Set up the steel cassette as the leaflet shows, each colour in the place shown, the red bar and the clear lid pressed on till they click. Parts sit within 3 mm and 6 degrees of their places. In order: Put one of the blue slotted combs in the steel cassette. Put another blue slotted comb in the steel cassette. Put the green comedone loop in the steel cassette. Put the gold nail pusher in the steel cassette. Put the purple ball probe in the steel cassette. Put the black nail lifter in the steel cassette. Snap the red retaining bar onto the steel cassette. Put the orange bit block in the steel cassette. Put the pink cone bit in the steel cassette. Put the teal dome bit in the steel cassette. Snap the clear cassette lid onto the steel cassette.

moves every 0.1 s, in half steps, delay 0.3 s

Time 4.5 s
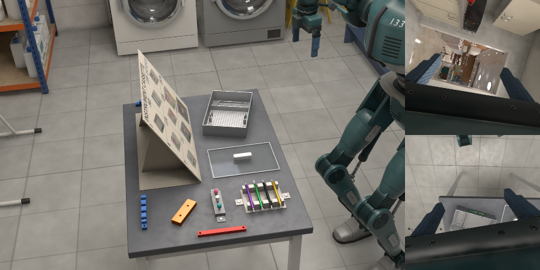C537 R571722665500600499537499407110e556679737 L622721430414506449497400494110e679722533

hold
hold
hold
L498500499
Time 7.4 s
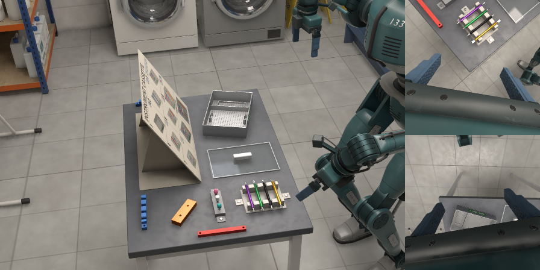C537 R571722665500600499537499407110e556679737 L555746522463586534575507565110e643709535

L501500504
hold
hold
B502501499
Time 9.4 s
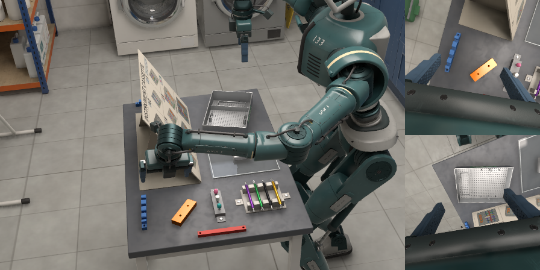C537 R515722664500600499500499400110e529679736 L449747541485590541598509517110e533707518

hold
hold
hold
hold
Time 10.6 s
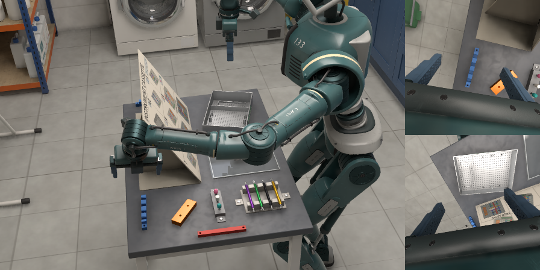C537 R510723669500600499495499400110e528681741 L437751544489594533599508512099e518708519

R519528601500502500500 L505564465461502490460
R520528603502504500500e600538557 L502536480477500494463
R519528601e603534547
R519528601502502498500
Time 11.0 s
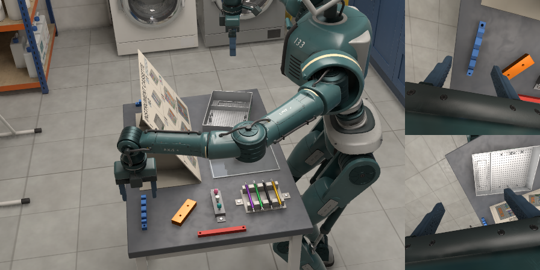C537 R513729689499600499493499400110e545690755 L437767536499600503600501509063e513710525

R520530603500504498500 L500500500
R519530601500504500500
R519528597 L500500500
R516524583502502500500
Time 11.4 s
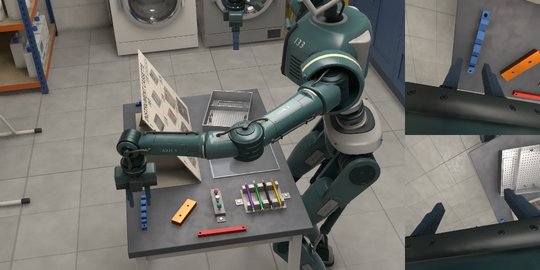C537 R518735711500600499491499400110e568698763 L437769535500600500600500510035e513711526

R512518565
R505510536502502500500
R501504512
hold
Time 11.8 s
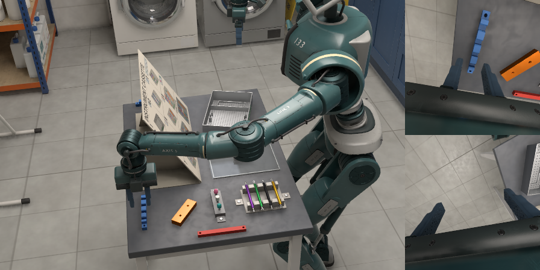C537 R522741729500600499489499401110e584703764 L437769535499600500600500510035e513711526

hold
L503508516500502500500
L505518528
L502528522498502500500
L501536508
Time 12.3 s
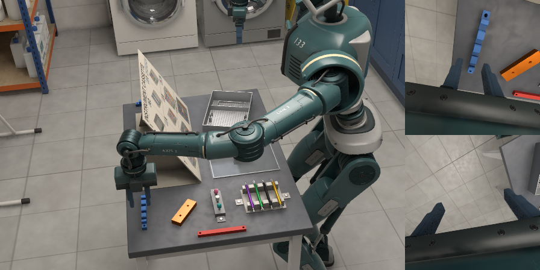C537 R522741730500600500488500401110e585703764 L437769535499600500600501509035e513711526

L500538500e500510504
L500538498e497512506
L500530500e500510504
L500526500
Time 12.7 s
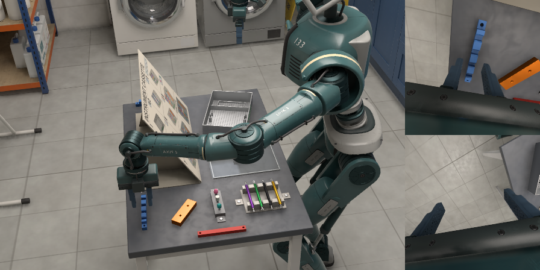C537 R522741730500600500488500401110e585703764 L438776539499600499600501508035e512714527

L500518500
L500510500
L500504500
hold
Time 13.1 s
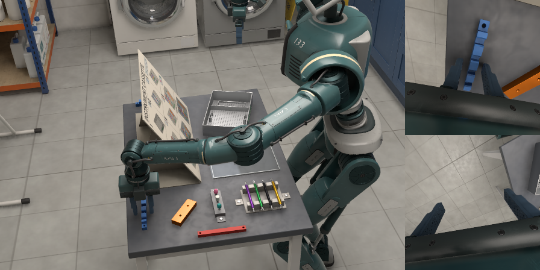C537 R522741730500600500488500401110e585703764 L438782539500600499600501508035e512716528

hold
L500500500500500500464
hold
hold
hold
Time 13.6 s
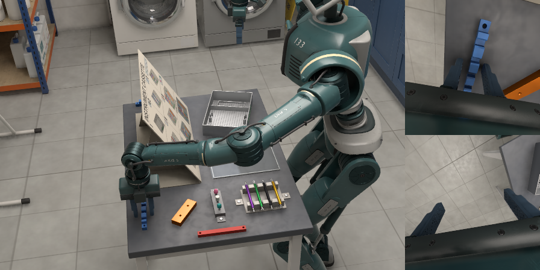C537 R522741730500600500488500401110e585703764 L438783539499600499600501508035e512716528

hold
hold
L500488500
L500468500
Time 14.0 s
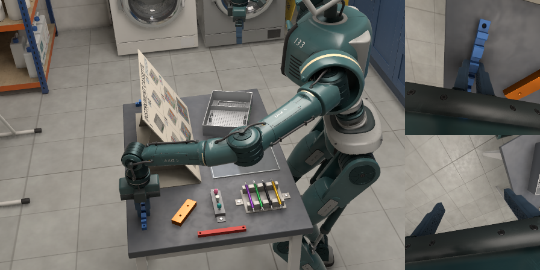C537 R522741730500600500488500401110e585703764 L438783539499600499600501508013e512716528

L500444500
L504424502
L522418502500494500500
L555430503502484498500
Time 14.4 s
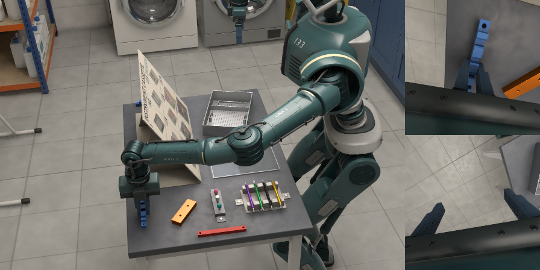C537 R522741730500600500488500401110e585703764 L438778539499600499600501508013e512714526

L583456502502474498500e564476432
L599480503500472498500
L607494504500472498500
L609498508502472498500
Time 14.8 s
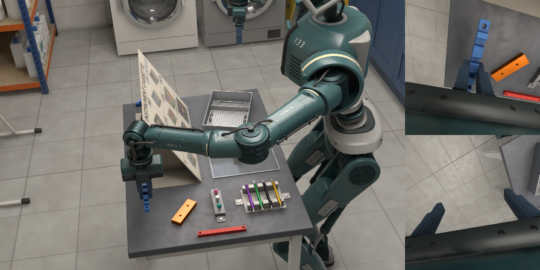C537 R522741730500600500488500401110e585703764 L446763539499600499599501516013e521708516

L606500514502472498500
L603502525502472498500
L594506543502472498500
L578510565500472498500
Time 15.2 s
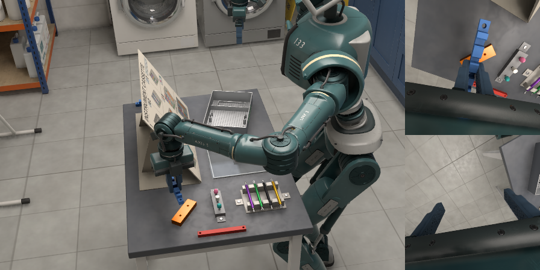C537 R522741730500600500488500401110e585703764 L468761540499600499593501536013e537707504

L556512585500472498500
L535514599502472498500e458502520
L522512604502472498500e439504532
L518508605500472498500e431514541
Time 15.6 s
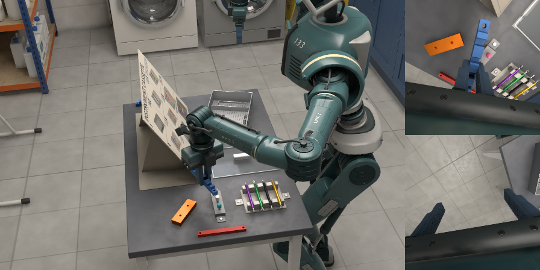C537 R522741730500600500488500401110e585703764 L487762551499600499584502555013e543707502

L518508605500472498500e428516549
L518508607502472500500
L518506605502472500500
L520504607502472500500
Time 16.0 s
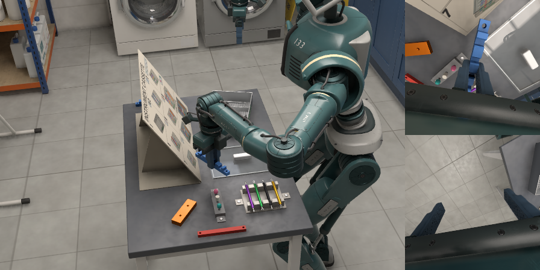C537 R522741730500600500488500401110e585703764 L492764573500600499570501571013e528709510

L520506605500472500500
L520506605500470500500
L520504607500470500500e442510592
L520504605500472500500e450510593
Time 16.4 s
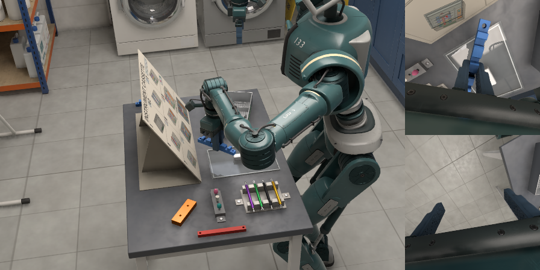C537 R522741730500600500488500401110e585703764 L496766596500600500555500584013e513713525

L518504603502474500500e459508598
L517504601502474500500
L516504591500476500500
L515504577500478500500
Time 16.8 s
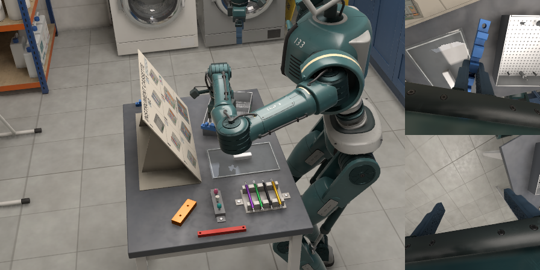C537 R522741730500600500488500401110e585703764 L500767618500600499535501594013e502715546

L511502551502486500500
L504500524502494502500
hold
hold
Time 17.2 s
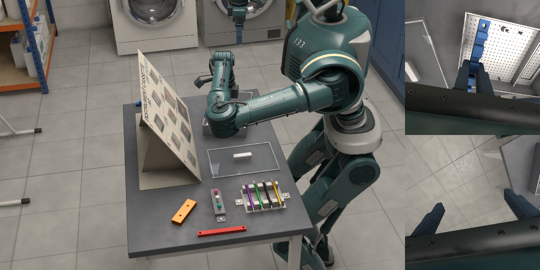C537 R522741730500600500488500401110e585703764 L504768637501600499519501598013e498717562

hold
L501508494500502500500
L501518490
L499526492
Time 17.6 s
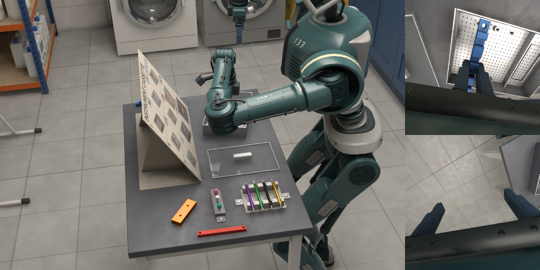C537 R522741730500600500488500401110e585703764 L504768638500600500518500598013e498717563

L500532498
L502532500
L502530500
L500522500
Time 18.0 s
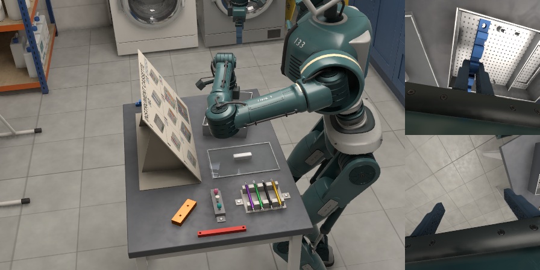C537 R522741730500600500488500401110e585703764 L504773637500600500518500598013e499720561

L500518500
L500514500
L500512500
L500510500
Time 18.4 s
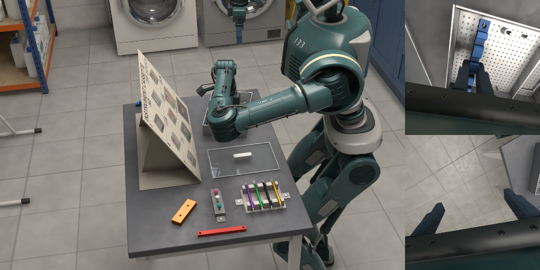C537 R522741730500600500488500401110e585703764 L504778637500600500519500598013e500723561

L500510500
L500510500
L500508498
L500506498
